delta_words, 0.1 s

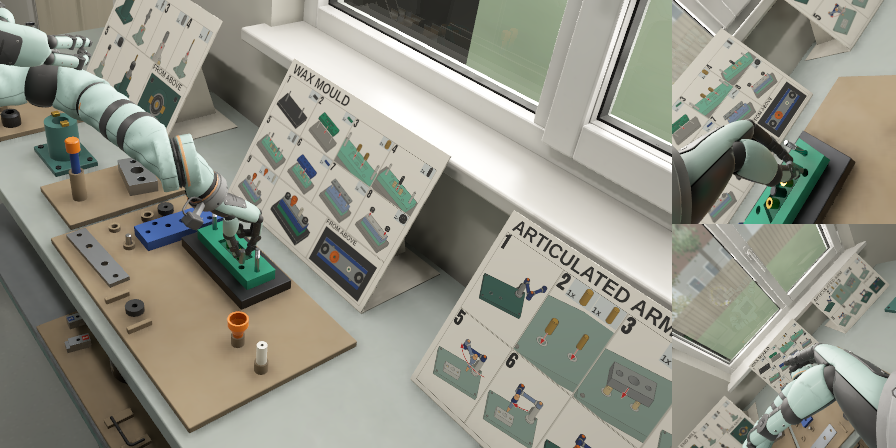R -303 326 782, -8 17 98, 92 40 1, 81, tips 13 -10 103, 18 89 104, 3 90 105. L -87 739 923, 0 100 0, -91 0 -41, 0, tips 12 -31 105, 13 -49 106, 6 -37 57. Camera 827, 5 59 81, 100 -9 0

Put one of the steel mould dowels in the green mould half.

R right 0 tipaway 0 L left 1 down 3 tipaway 0 open 1t501494498i501507498m500500500
